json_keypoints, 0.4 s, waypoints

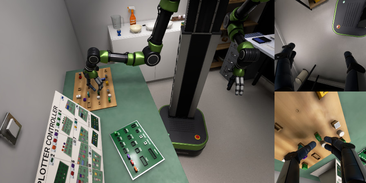R 258 -661 908, 19 20 -96, 12 97 22, 21, tips 0 -20 145, 12 18 147, -12 18 147. L 163 220 893, 37 0 -93, -93 0 -37, 126, tips 0 75 145, 12 -74 147, -12 -74 147. Base. Camera 970 -267 1594, -71 -12 -69, -13 99 -4
{"right": {"points": [235.7, -684.7, 1023.7, 256.0, -680.4, 903.8, 260.9, -641.2, 912.9], "thumb": [0.0, -19.6, 145.2], "index": [11.5, 18.2, 146.6], "middle": [-11.5, 18.1, 146.5]}, "left": {"points": [118.9, 220.4, 1005.1, 95.0, 220.5, 866.6, 230.9, 220.3, 920.2], "thumb": [0.0, 75.2, 145.4], "index": [11.5, -74.1, 146.5], "middle": [-11.5, -74.1, 146.5]}, "base": [0.0, 0.0, 0.000]}

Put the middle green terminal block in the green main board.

{"right": {"points": [236.7, -684.7, 1002.1, 257.6, -676.2, 883.2, 261.6, -645.7, 890.2], "thumb": [0.0, -15.6, 145.2], "index": [11.5, 13.7, 146.6], "middle": [-11.5, 13.6, 146.5]}, "left": {"points": [119.7, 221.2, 1004.6, 95.7, 221.3, 866.2, 231.6, 221.0, 919.8]}}
